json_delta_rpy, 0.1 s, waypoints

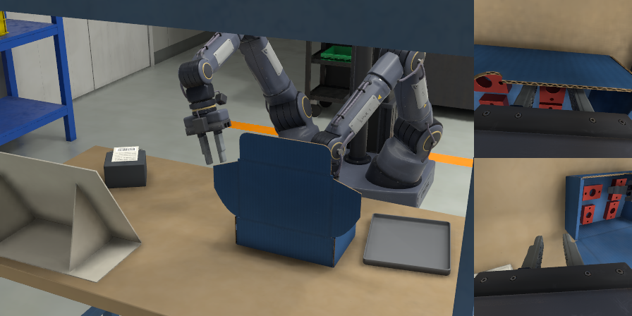R 540 -211 182, 14 31 -94, -4 95 30, 30. L 512 70 19, 14 0 -99, 0 100 0, 48. Base. Camera 1926 562 860, -82 -42 -39, -45 89 -1

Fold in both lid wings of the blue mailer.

{"right": {"position": {"x": 0.1, "y": -0.3, "z": -0.1}, "rotation": {"roll": -0.8, "pitch": -0.2, "yaw": -0.1}}, "left": {"position": {"x": -4.4, "y": -0.5, "z": 41.1}, "rotation": {"roll": 0.3, "pitch": 0.1, "yaw": -0.2}}, "base": {"forward": 0.7, "left": 0.6, "turn_left": 0.0}}
